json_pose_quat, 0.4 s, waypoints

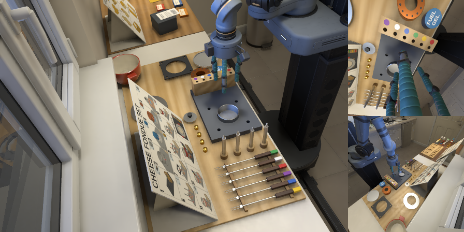R 398 149 931, 1 0 -100, -45 -90 0, 74. Base. Camera 694 929 1662, -7 -68 -73, -96 24 -13
{"arm": {"position": [0.398, 0.149, 0.931], "rotation": [0.001, -0.973, 0.229, -0.005], "gripper": 0.074}, "base": [0.000, 0.000, 0.000]}

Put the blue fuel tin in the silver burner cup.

{"arm": {"position": [0.363, 0.016, 0.949], "rotation": [0.000, -0.947, 0.320, 0.001]}}
